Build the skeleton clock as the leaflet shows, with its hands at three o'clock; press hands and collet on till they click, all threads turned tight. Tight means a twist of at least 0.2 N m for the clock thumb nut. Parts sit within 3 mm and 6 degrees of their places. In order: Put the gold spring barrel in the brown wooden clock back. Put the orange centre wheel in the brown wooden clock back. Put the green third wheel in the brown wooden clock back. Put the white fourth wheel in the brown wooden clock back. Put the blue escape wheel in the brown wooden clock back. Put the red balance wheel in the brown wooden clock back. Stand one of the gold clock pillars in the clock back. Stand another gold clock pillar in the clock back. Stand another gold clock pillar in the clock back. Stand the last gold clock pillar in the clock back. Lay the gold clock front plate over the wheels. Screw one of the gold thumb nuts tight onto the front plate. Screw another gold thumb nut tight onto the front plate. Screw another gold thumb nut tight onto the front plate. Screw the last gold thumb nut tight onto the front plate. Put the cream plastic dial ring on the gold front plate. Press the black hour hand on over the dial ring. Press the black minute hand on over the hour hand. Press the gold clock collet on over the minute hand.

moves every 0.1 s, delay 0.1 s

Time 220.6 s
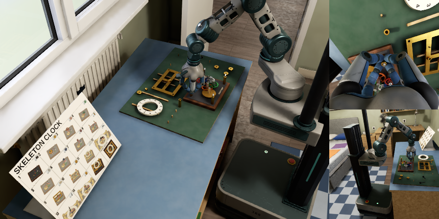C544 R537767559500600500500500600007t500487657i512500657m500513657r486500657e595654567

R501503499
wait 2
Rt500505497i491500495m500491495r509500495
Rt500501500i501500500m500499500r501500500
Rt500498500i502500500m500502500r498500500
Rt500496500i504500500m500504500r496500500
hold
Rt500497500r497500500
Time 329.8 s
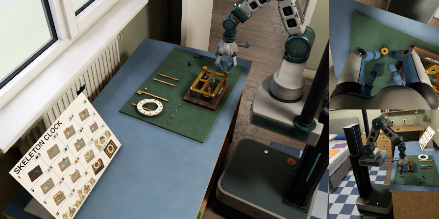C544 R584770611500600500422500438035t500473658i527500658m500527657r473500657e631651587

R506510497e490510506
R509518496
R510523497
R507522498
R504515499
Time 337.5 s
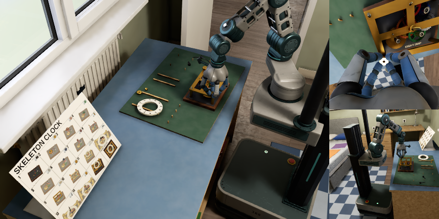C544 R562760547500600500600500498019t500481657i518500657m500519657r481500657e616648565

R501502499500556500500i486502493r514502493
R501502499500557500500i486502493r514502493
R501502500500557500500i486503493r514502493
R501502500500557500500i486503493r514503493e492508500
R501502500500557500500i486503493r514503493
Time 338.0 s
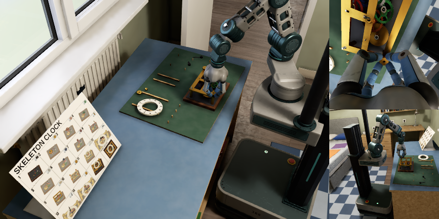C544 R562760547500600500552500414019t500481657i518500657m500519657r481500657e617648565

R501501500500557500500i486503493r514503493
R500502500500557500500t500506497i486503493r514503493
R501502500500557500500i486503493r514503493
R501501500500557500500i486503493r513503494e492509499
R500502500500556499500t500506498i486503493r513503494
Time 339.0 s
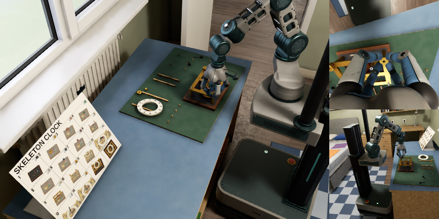C544 R562760546500600500400500494019t500481658i518500658m500519657r481500657e619650564

R501501501500557500500i486503493m500487493r513503493
R501502501500556500500i486503493m500487494r514503493
R501501500500556500500i486503493r513503494
R501501500500557500500i486503493r513503494e487502504
R501501500500557500500i486503493r513503494
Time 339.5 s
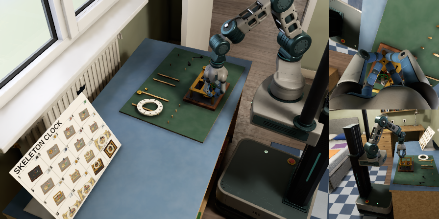C544 R562760546500600500444500583019t500481658i518500658m500519657r481500657e620652563

R501501500500556500500i486503493r514503494
R502501500501556500500i486503493r514503494
R502501500501556500500i486503493r514503493
R502501500500556500500i486503493r514503493
R502501500500556501500i486503493r514503493
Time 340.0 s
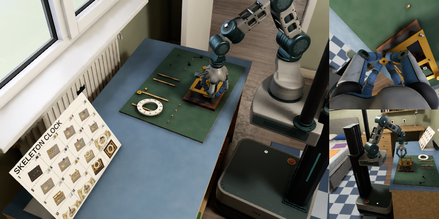C544 R562760546500600500542500591019t500481658i518500657m500519657r481500658e620651563

R501501500500544500500i486503493r514503493
R501501499500523500500i486503493r514503493
Ri486503493r514503493
Ri486503493r514503493
Ri486503493r514503493
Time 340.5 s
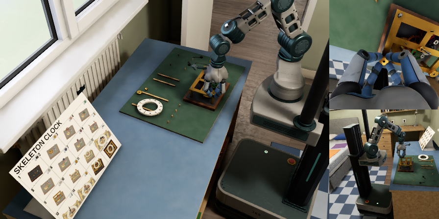C544 R562760547500600500581500559019t500481658i518500657m500519657r481500658e621652563

Ri486503493r514503493
R501501500501498500500t500505498i490502495m500491496r510502495
R501499500501492500500t500502500i496501499m500497499r504501499
R501497499500482500500t500499500i501500500m500501500r499500500
R501497500500467500500t500497500i503500500m500503500r497500500
R502498500500455500500t500495499i505500499m500505499r495500499
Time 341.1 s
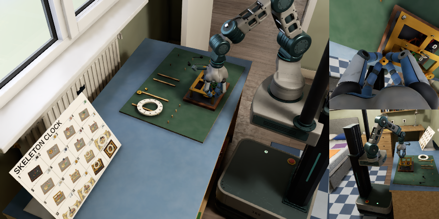C544 R562760547500600500573500569021t500480658i519500658m500520658r479500658e621651563

R502500499500449500500t500494499i506500499m500506499r495500499
R501501499500447500500t500496500i505500500m500504500
R501501499500447500500t500499500r499500500
R501500499500447500500
R502500499500447500500
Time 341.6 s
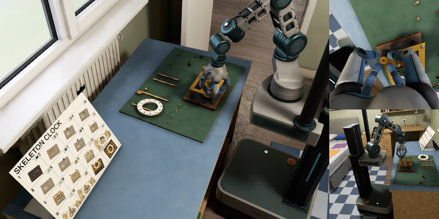C544 R562759547500600500491500600033t500474658i525500657m500526657r474500657e619650564

R502501499500447500500
R501501499500447500500
R501501499500447500500e489504501
R501500499500447500500
R502500499501448500500
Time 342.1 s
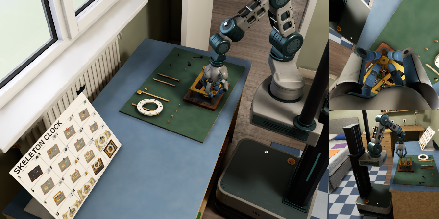C544 R561759547500600500412500548032t500475658i525500657m500526657r474500657e618648565

R501501499501448500500
R501501499500447500500
R502501500500447500500
R501501499500447500500
R501500499500447500500e490504501
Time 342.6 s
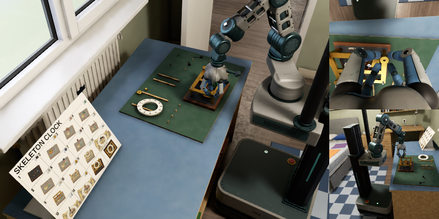C544 R562759547500600500411500455032t500475657i526500657m500526657r474500657e617647565

R501500499500447500500
R502500499500448500500
R501501499501448500500
R501501499501447501500
R502501499500447501500
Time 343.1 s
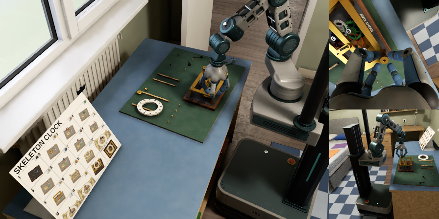C544 R562759547500600500486500401032t500475657i526500657m500526657r474500657e616647565

R502501499500447500500
R501500499500447500500
R501500499500447500500e489506500
R501500499500448500500
R502501500501448500500
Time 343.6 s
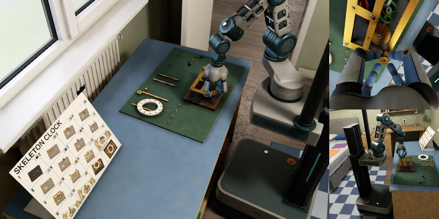C544 R561759547500600499574499433032t500475657i526500657m500526657r474500657e616646566

R501501499500451501500
R502501499500468500500
R502500499
hold
hold
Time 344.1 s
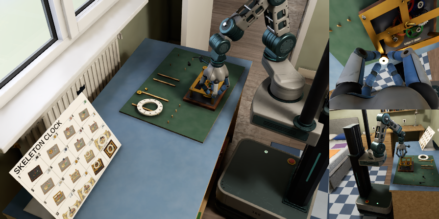C544 R562759547501600500600499494032t500475657i526500657m500526657r474500657e615646566

R501503499500492501500t500505500i495500500m500495500r505500500
R501505499500486501500
R502504499500490500500t500505500i495500500m500495500r505500500
R502502499500501500500t500505500i495500500m500495500r505500500
R502501499500523500500t500505500i495500500m500495500r505500500
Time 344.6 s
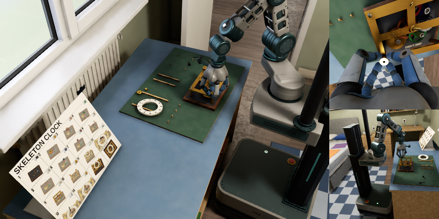C544 R562760547500600500600500506023t500479658i521500657m500522657r478500658e615646566

R501501499500544500500t500500499i495500500m500499500r500500499
R501501500500554500500t500503498i496500498m500496498r504500498
R501501500500556500500t500506496i492500495m500491495r509500495e492507500
R501501499500556500500t500509496i488500493m500486493r514500493
R501500499500556500500
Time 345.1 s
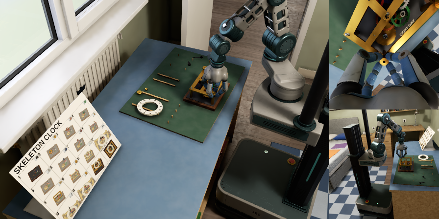C544 R562760547500600500579500438020t500481657i519500658m500520658r480500658e615647566

R501500499500555500500r513500494
R501500499500555500500t500507497
R501500499500556500500
R500500499500556500500
R500500499500556500500e492507500
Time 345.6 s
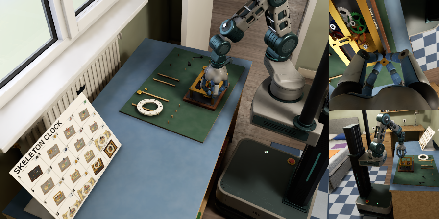C544 R562761547500600500488500401019t500482657i518500657m500520657r481500657e616647565

R500500499500556500500
R501500500500555500500
R500500500500555500500
R500500500500556500500
R500500500500556500500e493507500
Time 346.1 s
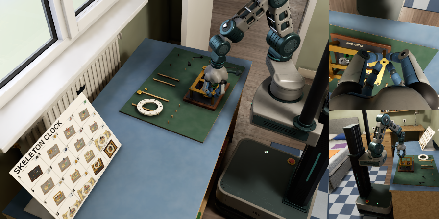C544 R562761546500600500410500457019t500482657i519500657m500520657r481500657e616648565

R500500500500556500500
R501500500500556501500
R501500500500556500500
R501500500500555500500
R501500501500555500500
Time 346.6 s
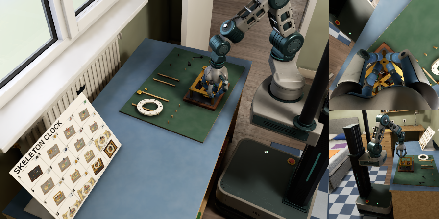C544 R562761546500600500417500555019t500482657i519500657m500519657r481500657e617649564

R501500501500556500500e494508501
R501500501501556500500
R501500500501556500500
R501500500500556500500
R502499500500556501500
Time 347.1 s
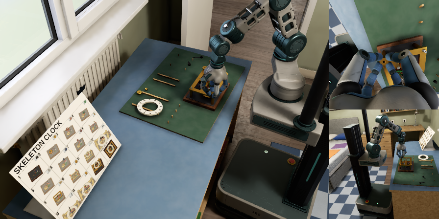C544 R562761546501600500503500600019t500482657i518500657m500519657r481500657e618650564

R502500500500555501500
R502500500500552500500e494508500
R502499500500533500500
R502500500500513500500
hold
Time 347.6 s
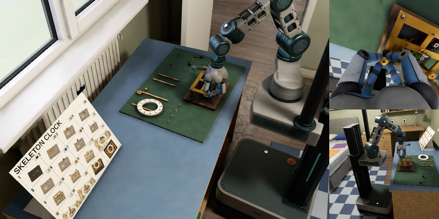C544 R562761546500600500580500561019t500481657i518500657m500519657r480500657e620651563

hold
R502497500501491500500t500505498i491500496m500491496r509500496
R502495500501481500500t500502500i497500499m500497499r503500499
R502495500500466500500t500499500i501500500m500501500r499500500
R502496500500454500500t500497500i503500500m500503500r497500500
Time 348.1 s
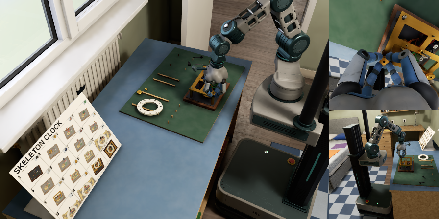C544 R562760547500600500573500568020t500481658i519500657m500520657r480500658e620651563

R501499499500448500500t500496499i505500500m500505500r496500500
R501501499500447500500
R502501499500447500500r498500500
R502500499500447500500t500498500i502500500m500502500e489504502
R501500499500447500500r499500500
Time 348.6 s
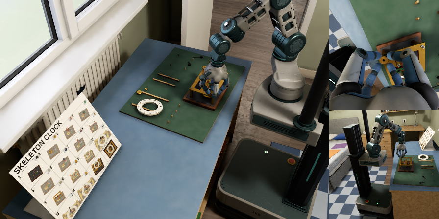C544 R562759547500600500491500600029t500476657i523500657m500524657r476500658e619649565

R501501499500447500500
R501501499500447500500i501500500
R501501499500447500500
R502501499500447500500
R501500499500448500500
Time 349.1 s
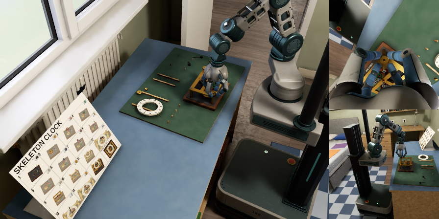C544 R562759547500600500412500548032t500475657i525500657m500525657r475500658e618648565

R501500499501448500500e490504500
R501501499501447500500
R502501499500447500500
R501501499500447500500
R501500499500447500500
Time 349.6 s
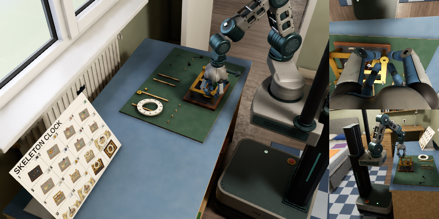C544 R562759547500600500411500455032t500475657i525500657m500525657r475500658e617648565

R502500499500447500500
R501501499500448500500
R501501499500448500500
R501500499500447501500
R501500499500447501500e492504500
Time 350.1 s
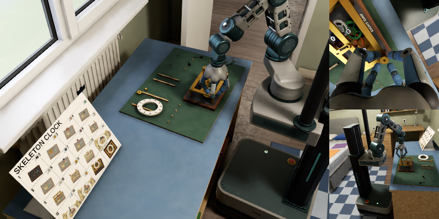C544 R562759547501600500486500401032t500475657i525500657m500525657r475500658e616647566

R502501500501447500500
R502501499501447500500
R501501499500447500500
R501500499500447500500
R502500499500447500500
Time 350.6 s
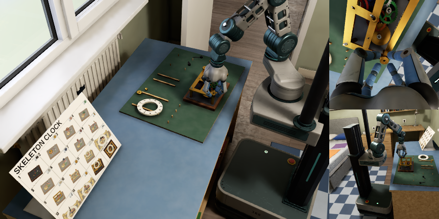C544 R562759547500600500574500433032t500475657i525500657m500525657r475500658e616646566

R501501499500451500500
R501501499500469501500
hold
R502500499
R501500499500500500500
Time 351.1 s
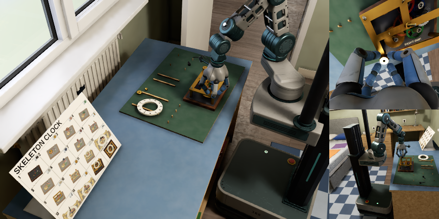C544 R562759547500600500600500493032t500475657i525500657m500525657r475500658e615646566

hold
hold
R502503499500492500500t500505500i495500500m500495500r506500500
R502506499500486500500
R501505499500490500500i495500500m500495500r506500500
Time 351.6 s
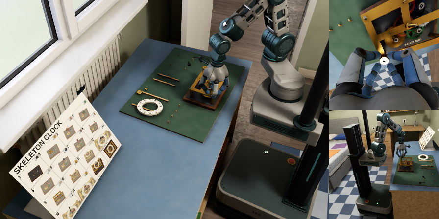C544 R562759547500600500600500498030t500475657i525500657m500525657r475500658e615646566

R501502499500501500500t500505500i495500500m500495500r506500499
R501500499500524500500t500505500i495500500m500495500r501500499e492507500
R501500500500544500500t500501500i499500500m500499500r503500499
R502501500501554500500t500502498i495500497m500494497r507500497
R501501499501555500500t500505496i491500494m500489494r513500494
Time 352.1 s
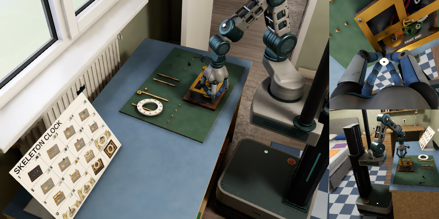C544 R562760547500600500597500474021t500481658i519500658m500520659r479500658e615647565

R501501499500556500500t500508496i488500494m500486493r515500493
R501500499500556500500
R501500500500556500500t500507497
R501500499500555500500t500506497e492507500
R501500499500556500500
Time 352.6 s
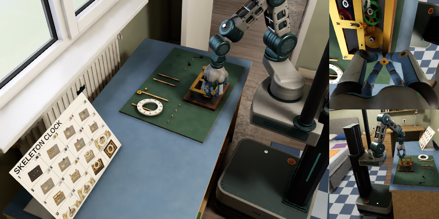C544 R562761547500600500529500404019t500482657i519500657m500519658r481500658e615647565

R501500500500556500500i488500494
R501500500500555500500
R501500500500555500500
R501500500501556500500
R501500500501556500500e493506500
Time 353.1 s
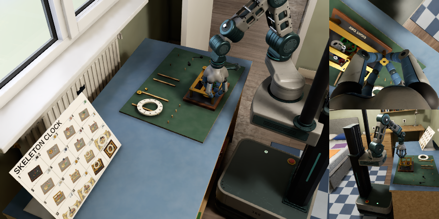C544 R562761546500600500434500425019t500481657i519500657m500519657r481500658e616647565

R501500500500556500500
R501500500500556500500
R501500500500556500500
R501500500500556500500
R501500500500555501500e494507500
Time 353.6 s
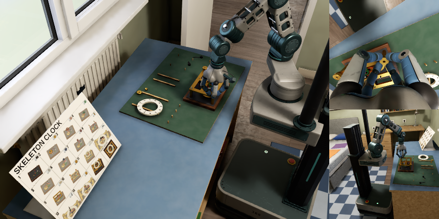C544 R562761546500600500402500517019t500481657i519500657m500519657r481500658e617648565

R501500500500555500500
R501499500500556500500
R501500500500556500500
R501499500500556501500
R501499500500556501500e495508500
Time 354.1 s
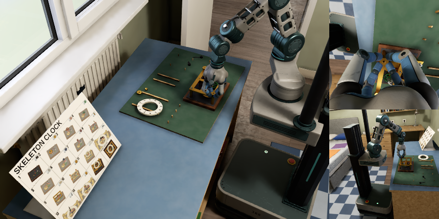C544 R562761546501600500463500593019t500481657i519500657m500519657r481500658e618649564

R501500500500555500500
R501499500500555500500
R501500500500556500500
R502499500500552500500
R501499500500533500500
